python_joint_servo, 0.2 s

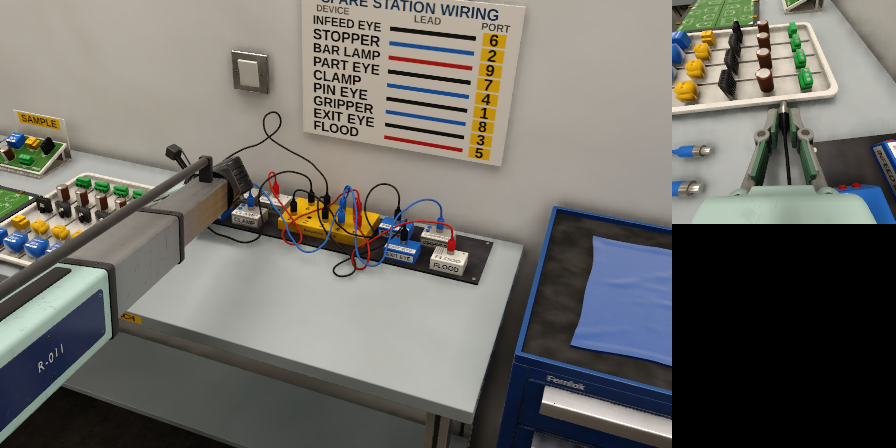R joints -11 79 198 198 62 -71 88, 885 364 31, 5 86 -50, 100 -6 -1, 13. Torso joints 684. Base. Camera -130 -475 753, 79 33 -52, 39 -92 1
arm.servo_j([-0.200, 1.372, 0.198, 0.198, 1.082, -1.247, 1.530])
arm.gripper.move(0.013)
torso.move(0.684)
base.move(0.000, 0.000, 0.000)

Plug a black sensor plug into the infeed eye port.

arm.servo_j([-0.206, 1.463, 0.199, 0.199, 0.925, -1.340, 1.611])
arm.gripper.move(0.000)
